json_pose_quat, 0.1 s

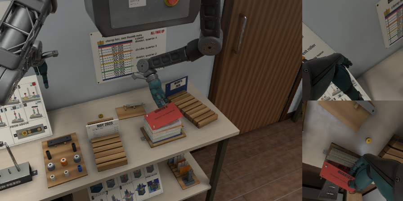R 100 -138 128, -99 1 -12, 12 -27 -96, 13, tips 15 33 124, 23 61 125, 6 61 126, -10 40 66. L 284 347 295, 0 0 -100, -100 0 0, 96, tips 15 12 123, 21 -106 124, 4 -106 125, -13 -107 122. Base. Camera -777 295 915, 73 -31 -61, -39 -92 0
{"right": {"position": [0.100, -0.138, 0.128], "rotation": [0.403, -0.600, -0.450, 0.525], "gripper": 0.013, "thumb": [0.015, 0.033, 0.124], "index": [0.023, 0.061, 0.125], "middle": [0.006, 0.061, 0.126], "ring": [-0.010, 0.040, 0.066]}, "left": {"position": [0.284, 0.347, 0.295], "rotation": [0.000, 0.707, -0.707, 0.000], "gripper": 0.096, "thumb": [0.015, 0.012, 0.123], "index": [0.021, -0.106, 0.124], "middle": [0.004, -0.106, 0.125], "ring": [-0.013, -0.107, 0.122]}, "base": [0.000, 0.000, 0.000]}

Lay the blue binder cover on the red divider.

{"right": {"position": [0.116, -0.138, 0.129], "ring": [-0.010, 0.041, 0.066]}}
